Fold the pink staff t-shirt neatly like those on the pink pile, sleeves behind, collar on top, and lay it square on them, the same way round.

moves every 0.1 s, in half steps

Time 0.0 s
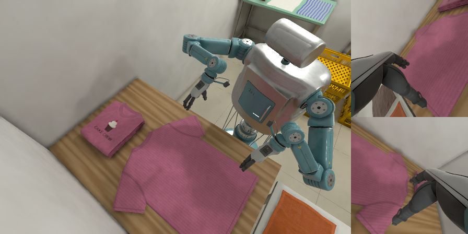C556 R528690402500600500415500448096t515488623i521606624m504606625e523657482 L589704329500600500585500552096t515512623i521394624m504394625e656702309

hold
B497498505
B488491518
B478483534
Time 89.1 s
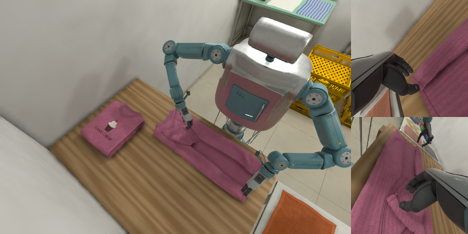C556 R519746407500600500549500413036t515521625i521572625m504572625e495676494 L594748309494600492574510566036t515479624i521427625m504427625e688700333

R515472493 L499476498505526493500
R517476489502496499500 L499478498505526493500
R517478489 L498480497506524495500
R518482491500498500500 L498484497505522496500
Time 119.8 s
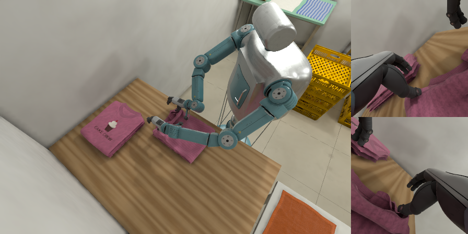C556 R495751444466590527429456555055t515512625i521582626m504582625e543694483 L466751406466590527571543445056t515488624i521418625m504418625e566704357

R470504523e491494517 L469504522
R478500517498500497500e491492515 L477502516499498498500
R487496510495500494500 L486496508496498495500
R495484504491500489500 L493484501491500489500
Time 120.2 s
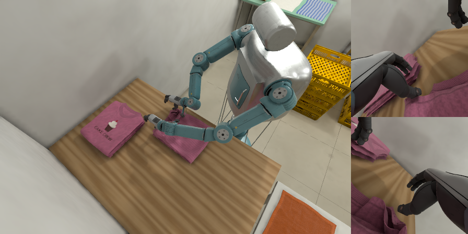C556 R491751447468592525427460556055t515512624i521582626m504582625e542693487 L462751409468592525573540444056t515488624i521418625m504418625e561702364

R501474502489500486500 L498474497488500484500
R504466499488500484500 L499468493488500484500
R507464499489500486500 L503466490490500487500
R508470497493500491500 L504472489493500491500
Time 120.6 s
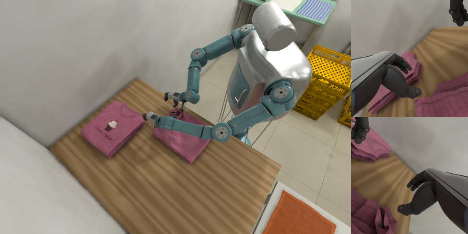C556 R493744446478596516424473559055t515512624i521582626m504582625e539689492 L463744407478596517576528442056t515488624i521418625m504418625e558695362

R508480497495500494500 L504478492494500492500
R503488498
L502496499
R500500500
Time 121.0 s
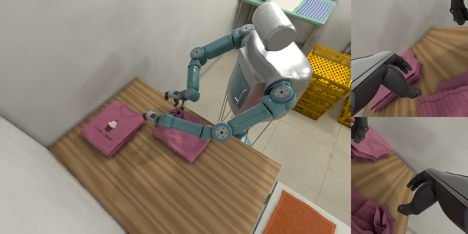C556 R493742446480597515423475559055t515512624i521582626m504582625e538688494 L463742406480597515577525441056t515488624i521418625m504418625e557693361

hold
hold
hold
R503500498499496498500
R507500492499490496500t501501500 L500500500
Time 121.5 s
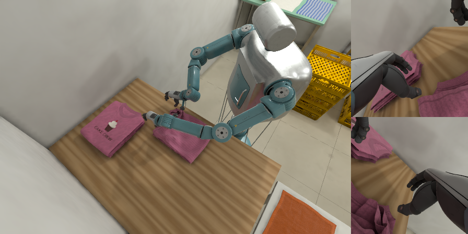C556 R494742445480597514422476557055t515512624i521582626m504582625e538688494 L463742406480597515577525441056t515488624i521418625m504418625e557693360

R511500489499482496500i500499500m500499500 L502500499499500498500
R515500486499476496500t500502500i500498500m500498500e494490518 L502500496
R518500484498470494500t500504500m500499500 L503500495499500498500
R518502481497468492500t500502500i500498500m500498500 L503500495499500498500
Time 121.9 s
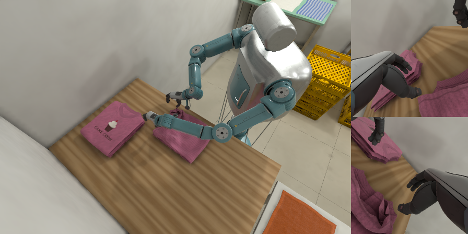C556 R497742442482598510412480542051t515515625i521580626m504581625e537687497 L464742406481597514577523441056t515488624i521418625m504418625e557693360

R520502480497466492500t500503500i500498500 L503500495498500497500
R520502480498466491500t500508499i500494499m500497499 L503498495
R520502480498466491500t500501500i500499500m500499500 L502498493499500498500
R519502482497466492500t500505500i500496500m500497500 L504500492499500498500
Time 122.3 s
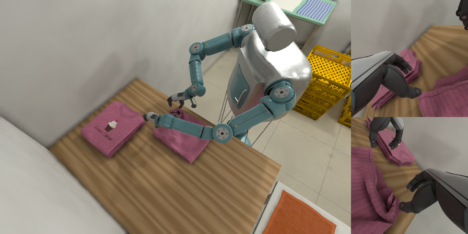C556 R501743437486599504403485519044t515519624i521577625m504578625e536686502 L465742404483598513577521440056t515488624i521418625m504418625e557693359

R519504482497466492500t500498500i501500500e496488524 L505500493499500498500
R519504482497466492500t500499500i500499500e496486521 L503500495498500497500
R520504480499464493500e496488518 L503500495
R520504480501464494500m500501500 L503500495499500498500
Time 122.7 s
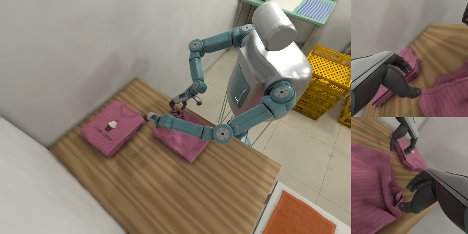C556 R506744433490600500401491493043t515518624i521576625m504576625e536683507 L466742403485598512578519440056t515488624i521418625m504418625e557692358

R521506478501466494500m500499500 L505502493499500498500
R524506476501466494500m500501500 L505500496498500497500
R523508477502466493500t500504500i500497500m500499500 L505500496
R521508478502466493500t500501500i500499500m500499500 L503500495499500498500
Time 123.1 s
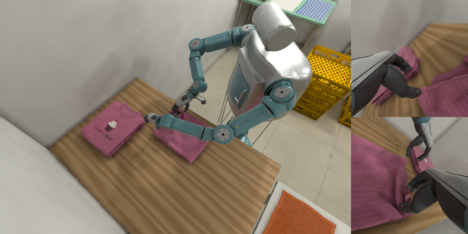C556 R511745428495600500405495468041t515520624i521574625m504576625e535683508 L467742402486598511578518440056t515488624i521418625m504418625e558692357

R520510480501466494500t500504500i500498500e497488505 L505502493499500498500
R516512482501466494500t500499500i501500500m500499500 L505502493498500497500
R510516490501468494500 L505502493498500497500
R505520496501470494500i500501500 L505500493498500497500
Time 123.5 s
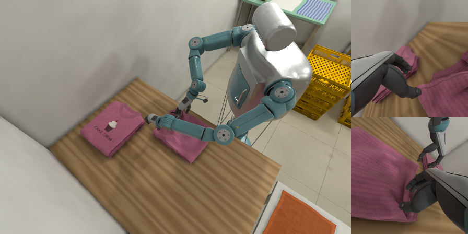C556 R514748425499600500416499446040t515520624i522574625m504575625e535681509 L468743401488599509578515440056t515488624i521418625m504418625e558692356

R500532500500478497500 L505500493498500497500
R497540502502488499500 L507502492498500497500
R492534506500494500500 L507502492498500497500
R487518510500496500500 L507502492498500497500
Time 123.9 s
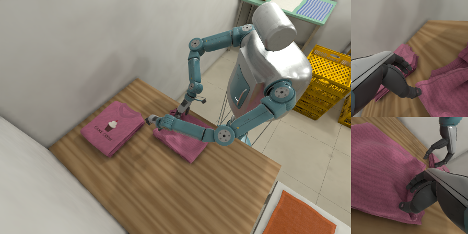C556 R513755426500600500421500439041t515519624i521575625m504575625e536683510 L469743399490599507579512440056t515488624i521418625m504418625e558692355

R476506518 L505500493498500497500
R468502525 L505502493496500495500
R464502528e496486518 L505502493
R461502528e496484518 L503502495498500497500
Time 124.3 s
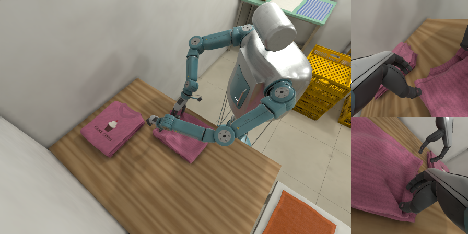C556 R506756431500600500421500438041t515519624i521575625m504575625e536682514 L470744397493600505579509439056t515488624i521418625m504418625e558691354

R461502528e498488517 L505502493498500497500
R461502531e501490517 L505500493498500497500
R462506532e502492516 L505502493498500497500
R464506528e501496512 L503502495498500497500
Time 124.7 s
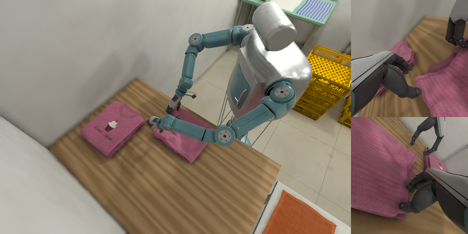C556 R498757438500600500421500438041t515519624i521575625m504575625e536679517 L471744396495600503579506439056t515488624i521418625m504418625e558691354

R473506524500502500500e500496510 L506502495498500497500
R481502518500506500500t500499500i500501500m500501500 L506502495498500497500
R492498509500516500500 L505500493
R500492503500528500500t500498500i500502500m500502500 L505502493500500497500
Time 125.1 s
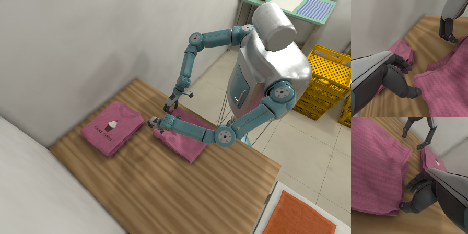C556 R495757441500600500416500445042t515518624i521575625m504576625e536679518 L473744395497600502579504439056t515488624i521418625m504418625e559690353

R506486501500534500500 L505502493499500496500
R506478501498536501500t500497500i500502500m500502500 L505502493498500497500
R508472501500536500500t500498500 L505502496
R513468497500534500500t500498500i500502500m500502500 L505502496499500498500
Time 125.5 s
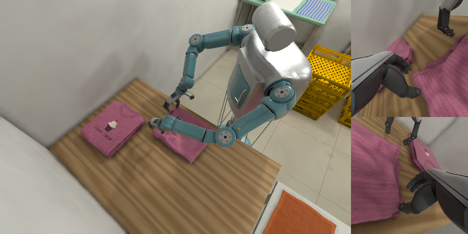C556 R496752441500600500405500469047t515516624i521577625m504578625e536681517 L474745394499600501579502439056t515488624i521418625m504418625e559690352

R516466495500532500500e493490485 L503502495
R515468496500528500500t500498500 L503500495499500498500
R512474496503520500500i500501500 L503500498499500498500
R509482495503514500500 L502500499
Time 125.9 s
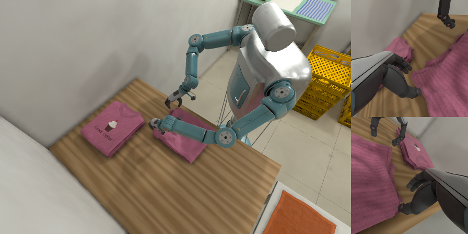C556 R499746440500600500401500486050t515514624i521579625m504579625e535679514 L474745393500600500579500439056t515488624i521418625m504418625e559690352

R506490498
hold
R500500500500500500500
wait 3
R503500500500504500500i500501500m500501500 Lt500501500i500499500m500499500
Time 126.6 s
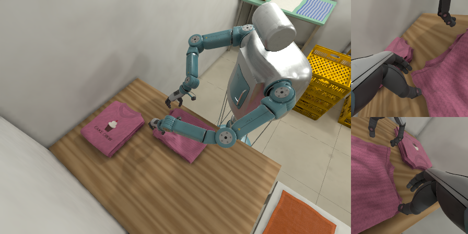C556 R500745440500600500401500488050t515514624i521579625m504579625e535679514 L474745393500600500579500439056t515488624i521418625m504418625e559690352

R506500498500510500500t500498500i500503500m500503500 L503500500t500502500i500498500m500498500
R509500495500516500500t500497500 Lt500503500i500497500m500498500
R511500494500520500500m500502500 L503502498m500498500
R512500493500524500500t501496500i500504500m500504500 L505502496t501503500i500497500m500497500
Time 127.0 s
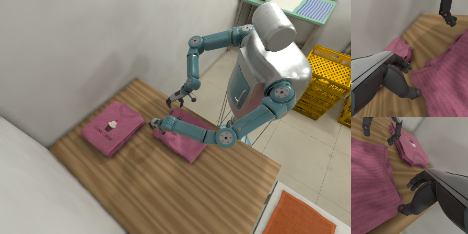C556 R501745439500600500400500499055t515512624i521582625m504582625e535681511 L475745393500600500579500439060t515491624i521415625m504416625e559691351

R514502492500528500500t501498500i500502500m500503500 L506502498
R515504490500530500500t500495500i500505500m500505500 L506502498t500504500i500496500m500496500
R518504491500530500500t500498500i500502500m500502500 L505504496t500503500i500498500m500498500
R517502492500528500500t500494500i500506500m500506500e504508466 L506504495t500505500i500496500m500496500
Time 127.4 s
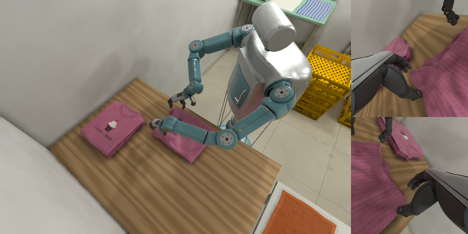C556 R505745437500600500402500520064t515508624i521586625m504586625e536684504 L476745392500600500579500439068t515494625i521412625m504412625e560691350

R517504492500528500500t500497500i500502500m500502500e504506466 L508506497t500503500i500498500
R515504490500530500500t500493500i500506500m500506500 L506506498t500504500i500496500m500495500
R517506489500530500500t500497500i500502500m500502500 L506508498m500497500
R517510492500528500500t500494500i500506500m500506500 L506512498t500505500i500495500m500496500
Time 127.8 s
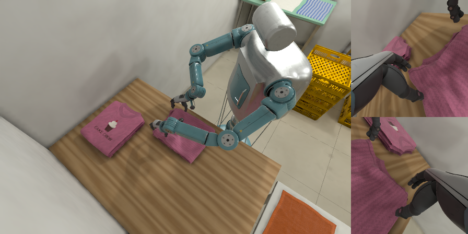C556 R508746435500600500409500541075t515502624i521591625m504592625e537686497 L477747391500600500579500439076t515499625i521408625m504407625e562692349

R517516492500528500500t500497500i500503500m500503500 L508516497t500503500i500497500
R515524490500524500500t500495500i500505500m500505500 L506522495t500504500i500496500m500496500
R514530492500520500500 L505526496
R509528495502516499500t500497500i500503500m500503500 L504524499t500502500i500498500m500497500
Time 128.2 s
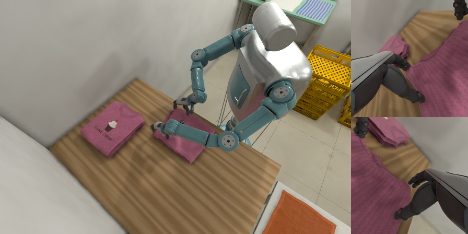C556 R511751433500600500417500556085t515497624i521597625m504597625e540691491 L479751391500600500579500439086t515504625i521403625m504403625e563694349

R506520498500512500500 L504518499
hold
R502502499
hold
hold
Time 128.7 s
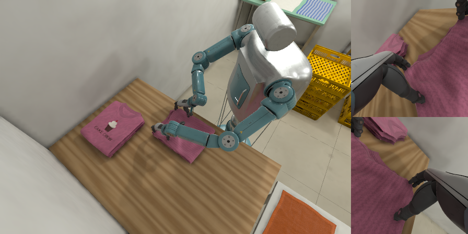C556 R512754433500600500421500561088t515495624i521598625m504598625e541693489 L479754390500600500579500439088t515504625i521402625m504402625e563695349

hold
R500504500 L500502500
R498508501 L500508500
R500512500 L500512500
R500512500 L500512500
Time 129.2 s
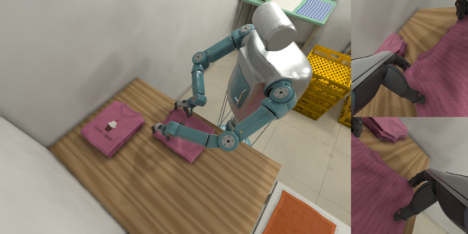C556 R512755433500600500421500561088t515495624i521598625m504598625e541693489 L479755390500600500579500439088t515504625i521402625m504402625e563695350

R500512500 L500512500
R500512500 L500512500
R500512500 L500512500
R500512500 L500512500
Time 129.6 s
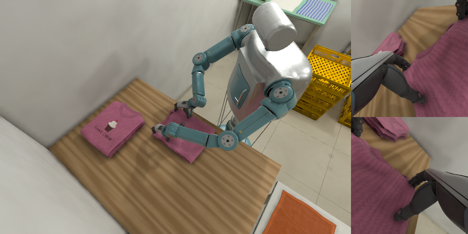C556 R512758433500600500421500561088t515495624i521598625m504598625e542694488 L479757390500600500579500439088t515504625i521402625m504402625e563696351

R500512500 L500512500
R500510500 L500512500
R500510500 L500512500
R500512500e499498496 L500512500
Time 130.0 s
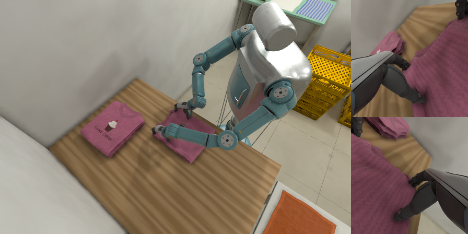C556 R512760433500600500421500561088t515495624i521598625m504598625e543695488 L479760390500600500579500439088t515505625i521402625m504402625e563697352

R502514499 L500512500
R500512500 L500514500
R500510500 Lm501500500
R500500500m501501501 L500498500
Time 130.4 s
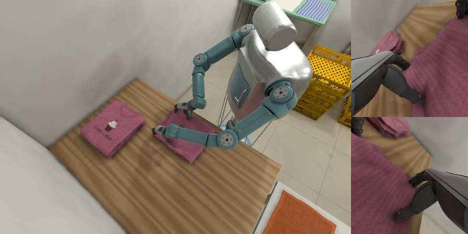C556 R512761433499600500421500561089t514495624i521599625m504598625e543695488 L479761391500600500579501439089t514505624i521402625m504402625e563697353

Lt501499500
Ri499499500
Rt501501500
Lt501499500
Ri500499500
Rt501500500
hold
L500502500m499500500
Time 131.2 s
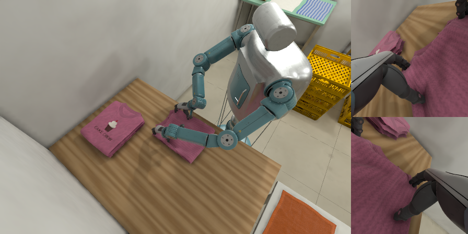C556 R512761433500600500421500561088t515495624i521598625m504598626e543695488 L479761390500600500579500439088t515505624i521402625m504402625e563697352

R500504500 L500506500
R500506500m500500499 L500508500
Rt501500500
R500506500 L500508500t501499501
